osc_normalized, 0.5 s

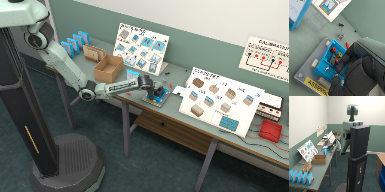R 686 -71 834, 14 -6 -99, 70 71 5, 3, tips 22 40 129, 24 72 130, 8 52 90, -13 48 80. Base. Camera 282 -1187 1947, 21 70 -68, 96 -26 2

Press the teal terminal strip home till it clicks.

[0.000, -0.002, -0.068, 0.000, 0.000, 0.000, 0.95, 0.000, 0.000, 0.000, 0.000, 0.000, 0.000, 0.000, 0.000, 0.000, 0.000, 0.000, 0.000, 0.000, 0.000, 0.000]
